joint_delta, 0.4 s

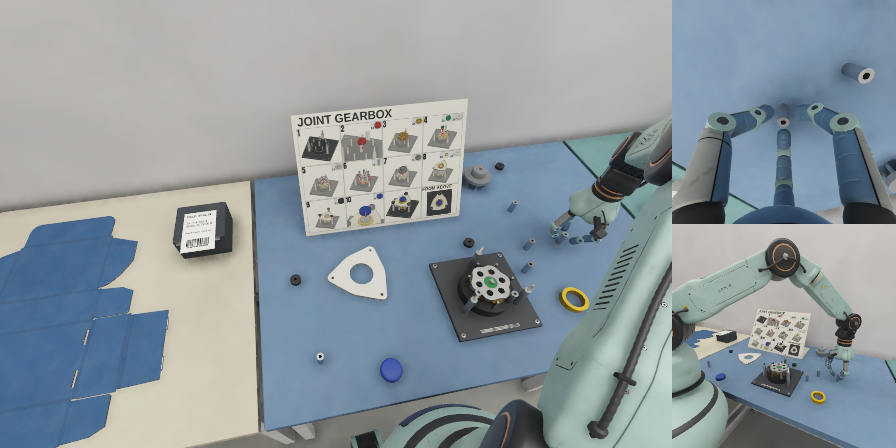R joints 48 51 76 5 50 -79, 397 -453 38, -1 1 -100, 89 46 0, 28, tips 0 -22 147, 19 11 147, -19 11 147. Torso joints 306. Base. Camera 43 197 700, 59 -11 -80, -18 -98 0

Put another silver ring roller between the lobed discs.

R500500501500499500490t500505500i496498500m505497500 B500500500
